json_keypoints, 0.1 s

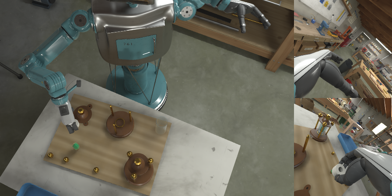R 528 -332 184, 1 1 -100, 100 7 1, 30, tips 15 23 124, 25 68 126, 6 67 125. L 382 423 500, 96 22 -15, 25 -94 23, 96, tips 15 12 123, 21 -106 124, 4 -106 125. Camera 1025 -99 1437, -41 7 -91, 16 99 0
{"right": {"points": [527.2, -332.7, 304.0, 503.4, -333.8, 183.8, 552.8, -330.3, 184.1], "thumb": [15.1, 23.1, 124.1], "index": [24.8, 68.5, 125.6], "middle": [6.4, 66.7, 125.0]}, "left": {"points": [266.1, 396.9, 517.6, 396.2, 368.5, 512.8, 367.3, 477.7, 486.4], "thumb": [15.1, 11.9, 123.1], "index": [21.2, -105.6, 124.3], "middle": [4.1, -106.2, 125.3]}}

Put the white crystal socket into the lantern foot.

{"right": {"points": [524.2, -296.4, 335.9, 507.0, -298.3, 215.9, 541.2, -290.4, 216.0], "thumb": [19.1, 48.0, 117.1], "index": [21.8, 54.5, 121.6], "middle": [6.0, 56.9, 121.4]}, "left": {"points": [266.3, 397.0, 517.6, 396.4, 368.7, 512.7, 367.5, 477.9, 486.3]}}
